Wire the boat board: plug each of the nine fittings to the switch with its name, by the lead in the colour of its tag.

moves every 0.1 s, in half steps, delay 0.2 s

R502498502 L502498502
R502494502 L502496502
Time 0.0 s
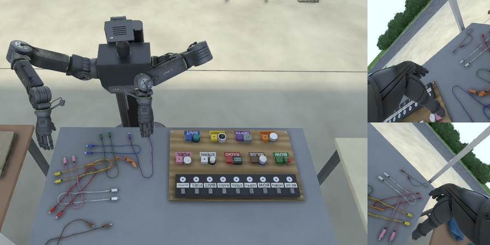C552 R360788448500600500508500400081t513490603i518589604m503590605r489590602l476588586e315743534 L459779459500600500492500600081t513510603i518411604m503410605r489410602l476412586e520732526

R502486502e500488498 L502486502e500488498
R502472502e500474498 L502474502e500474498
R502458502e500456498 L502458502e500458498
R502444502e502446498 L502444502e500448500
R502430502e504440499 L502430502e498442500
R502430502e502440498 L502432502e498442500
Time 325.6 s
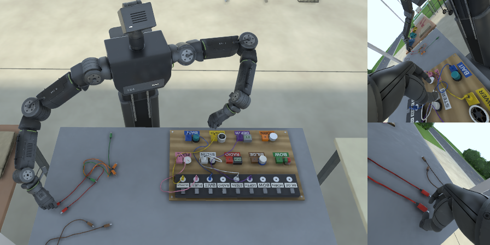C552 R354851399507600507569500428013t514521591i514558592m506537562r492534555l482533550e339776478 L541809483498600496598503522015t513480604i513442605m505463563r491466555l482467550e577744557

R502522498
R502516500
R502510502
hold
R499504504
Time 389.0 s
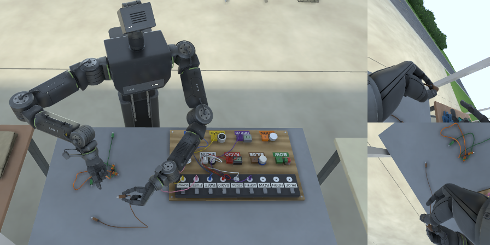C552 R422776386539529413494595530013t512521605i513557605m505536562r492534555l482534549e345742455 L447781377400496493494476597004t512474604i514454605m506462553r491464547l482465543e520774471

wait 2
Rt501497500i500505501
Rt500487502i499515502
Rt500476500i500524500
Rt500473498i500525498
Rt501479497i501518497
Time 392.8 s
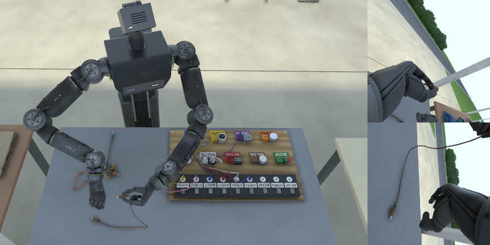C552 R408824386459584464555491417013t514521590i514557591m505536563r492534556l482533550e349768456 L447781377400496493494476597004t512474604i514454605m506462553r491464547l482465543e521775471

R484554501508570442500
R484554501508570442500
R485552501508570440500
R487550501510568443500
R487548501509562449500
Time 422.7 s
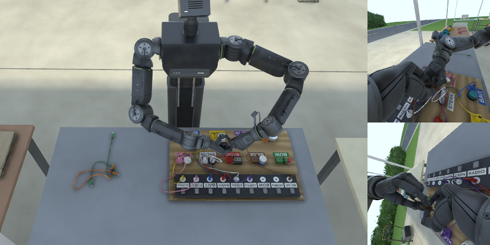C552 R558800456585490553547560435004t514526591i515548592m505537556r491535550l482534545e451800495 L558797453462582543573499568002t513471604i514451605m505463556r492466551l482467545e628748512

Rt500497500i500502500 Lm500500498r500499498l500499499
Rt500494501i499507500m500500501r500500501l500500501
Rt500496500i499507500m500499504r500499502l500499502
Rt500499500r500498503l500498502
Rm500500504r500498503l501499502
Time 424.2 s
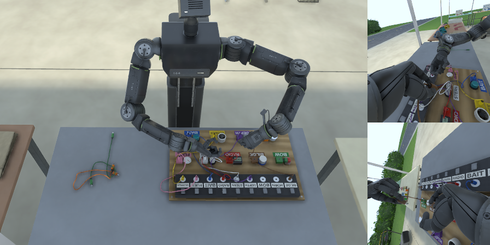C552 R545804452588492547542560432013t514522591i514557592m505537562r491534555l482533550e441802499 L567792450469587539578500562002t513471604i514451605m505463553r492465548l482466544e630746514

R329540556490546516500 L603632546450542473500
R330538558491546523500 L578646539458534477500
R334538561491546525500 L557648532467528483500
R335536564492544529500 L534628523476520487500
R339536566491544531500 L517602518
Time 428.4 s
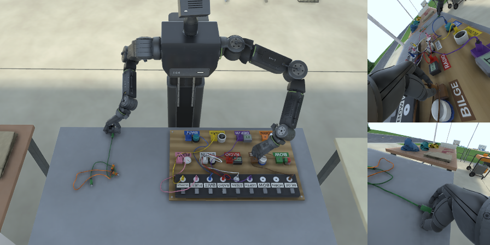C552 R409853499502586449400500497013t514522591i514557592m505537562r492533556l482533550e430797595 L595839460496600500596504529002t513471604i514451605m505463553r492465548l482466544e633757525

R498510502 L500514502
R500506502e496500499
R500506502e496500499
Re496500499
R498506502500500500500
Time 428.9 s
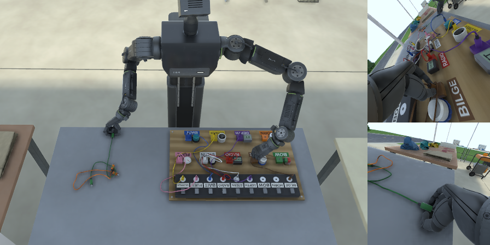C552 R408857499501586449400500497013t514522590i514557591m505537562r492533556l482533550e430798594 L596842460495600500596505529002t513471604i514451605m505463553r492465548l482466544e633758524

hold
hold
Ri499501501
hold
hold
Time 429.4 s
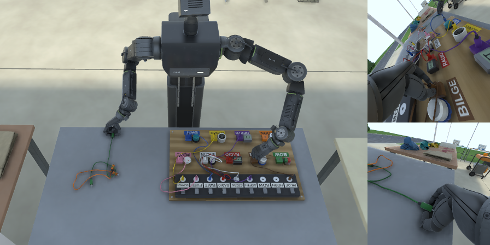C552 R408857499501586449400500497012t515522590i515557591m505537562r492533556l482533550e430798594 L596842460495600499596505529002t513471604i514451605m505463553r492465548l482466544e633758524

hold
Ri499502501 L498506502t501487496i501512496r500499499l500499499
Rt498500501 L498512502t502486495i502513495m500499499
L498516502t502485495
L498516502
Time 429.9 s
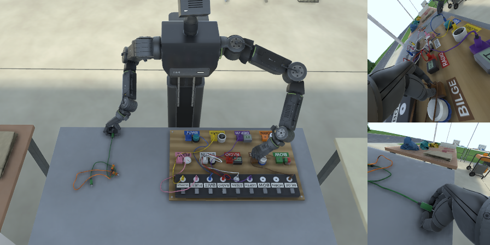C552 R408857499501586449400500497012t515522590i514557591m505537562r492533556l482533550e430798594 L596842460495600499596505529001t512471604i513451605m505463553r492465548l482465543e633758524

L498516500r500499500
Li502514495
hold
Rt497499501i499503502
hold
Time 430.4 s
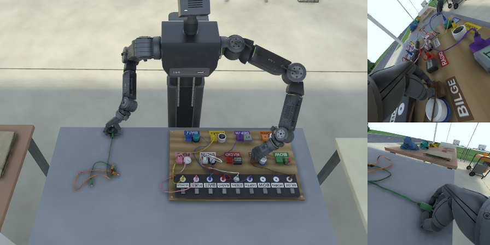C552 R408857499501586449400500497012t515522590i514557591m505537562r492533556l482533550e430798594 L596844460495600499596505529001t512470604i514450605m505462552r492464547l482465543e632759523

hold
R500506500
hold
Lt502483494i502517493
Rt496499501 L500512502t502482493i502518492
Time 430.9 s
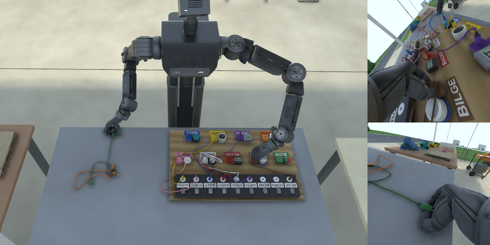C552 R408857499501586449400500497012t515522591i514557591m505537562r492533556l482533550e430798594 L595844460495600499596505529001t512470604i514450605m505462552r492464547l482465543e632759523

L500514502
Ri499503502
hold
hold
L500502502t503485495i503516494
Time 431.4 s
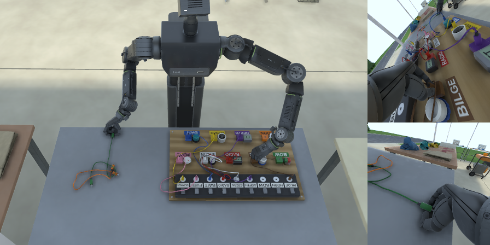C552 R408857499501586449400500497012t515522591i514557592m505537562r492533556l482533550e430798594 L595844460495600499596505529001t512469604i513450605m505462552r492464547l482465543e632759523

L500494502t502486495i502515494
Ri499504501 L500492502t502487496i502514495
Lt502488496
Li502513495
L498496502
Lt502489496i502513495
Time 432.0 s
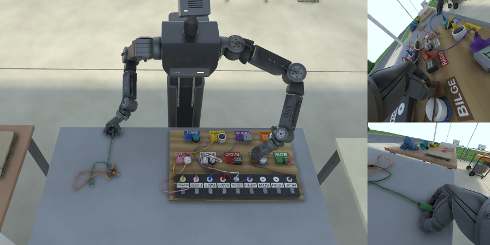C552 R408857499501586449400500497013t514522590i514558592m505537562r492533556l482533550e430798595 L596843460495600500596504529001t512469604i513449605m505462552r492464547l482465543e632759524

Rt497498501i499501502 Li502513496
Rt499501500i500499501
Rt500504500i500495500 Lt501494498i501508497m500500502r500501501l500500501
Ri501495500 Lt501503500i500499499m500501504r500503503l501502504
Ri501495500 Lt501510501i500493500m500501508r500502507l501503505
Rt500502500i501495500 Lt501511500i500492500m500501505l501502505
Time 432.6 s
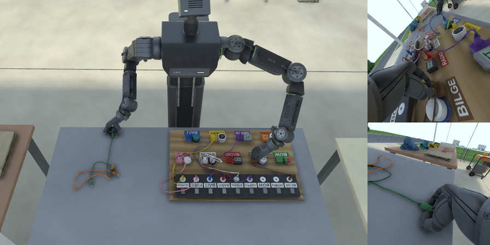C552 R408857499501586449400500497012t514523590i514557592m505537562r492533556l482533550e430798594 L596843460495600500596504529002t512470604i513449606m505462552r492464547l482465543e632759524

Ri500495500 Li500493500m500500503
Rt499496500i500495500 Lt500504500i500497500m500500502r500500502l500500502
Ri500496501 Lm500500503r500500502
Ri500496501 Li500501500l500500501
R500504500t499498501i500496501 Lm500500502
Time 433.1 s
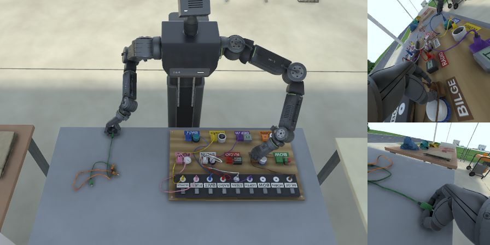C552 R408857499501586449400500497005t515525590i515550591m505537562r492533556l482533550e430798594 L596843460496600500596504529015t513479604i513441605m505463559r492466554l482467549e632759524

Ri500496500
Ri500498500
Rt499501500i500499499m500500499r500500499 Lm500500501
Rt500504499i501497498m500500497r500500498l500500498 Lt500502501
R500502500t500506499i501495497r500500497l501500498
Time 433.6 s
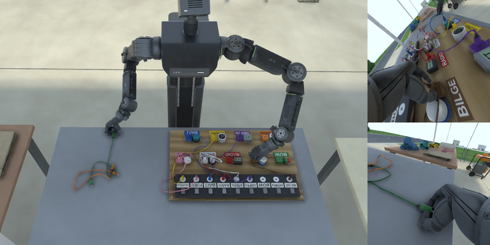C552 R408857499501586449400500497006t515523590i516546592m505537562r492533556l482533550e430798594 L595843460496600500596504529015t513479604i513441605m505463562r492466556l482467550e632759524

R501494496m500500497
R502478490t500505498i501493497m500500497r500500498l501501498
R505450478498500502500t500504498r500500498
R509422469496498507500t500501499i501495498m500500497r500500498l500500498e484500490 Lt499502500
R511390457487492524500i501496498r500500498l500500498e489502492 Lt499502500
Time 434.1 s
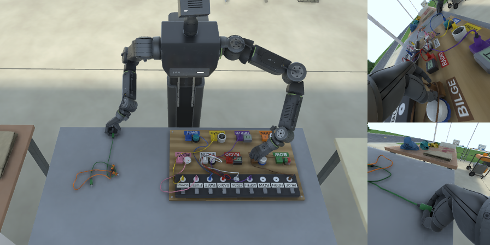C552 R408856499501586449400500497003t515525590i516546591m506537559r492533553l483533548e430798594 L595843460496600500596504529015t513479605i513441605m505463562r492466556l482467550e632759524

R514368452478484545500r500501498e497504495
R515358450471480561500i501495497l500501499e506506499 Lt499503500
R515354450464478574500t500502499i501494497m500500499r500501499l500501499e509506498
R512356451463478580500t500503499m500501498r500501499e507506495
R511360455460478584500t500504498i501493496r500501498l500501499e500506492
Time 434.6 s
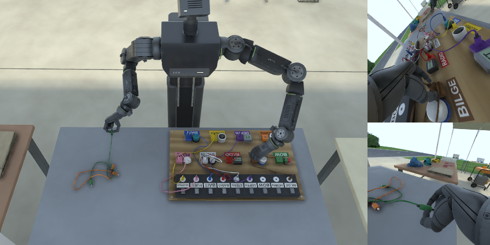C552 R410836490489580441402481491004t515525590i516546592m506537556r492534550l482534545e428798593 L595843460496600500596504529015t513480605i513441605m505463562r492466556l482467550e632759524

R511362457460480584500t500505498m500501498l500501499e489506485
R509364459460482586500t500505497i501492495e474504478
R507362458460484586500r500501499l500500499e460504469 Lt498503500
R506360460458484585500e447500460
R504354462456486583500e435496450
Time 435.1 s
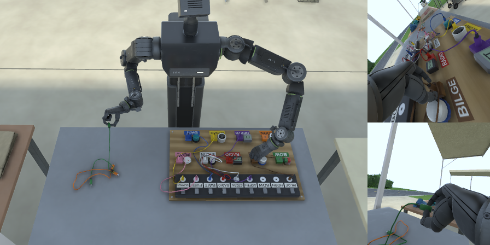C552 R411807481463549421428431491004t515526590i515546592m506538553r492535548l482535544e427799591 L595843460496600500596504529015t513480604i513441605m505463562r492466556l482467550e632759524

R502348464454488582500
R500344463453490578500
R499340465454490574500
R498338469455490568500
R498338473456490562500
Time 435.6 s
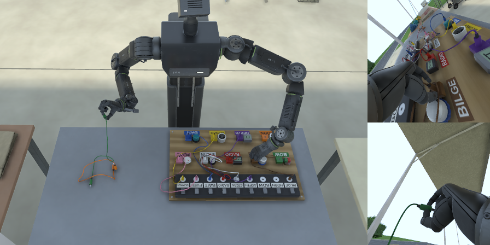C552 R411777472456500410475404512003t515526590i516546592m506538553r492536547l482535543e415799581 L595843460496600500596504529015t513480604i513441605m505463562r492466556l482467550e632759524

R499344477458490553500
R498352481464490546500
R497364485468490536500
R499376487473492531500
R498386491476492526500
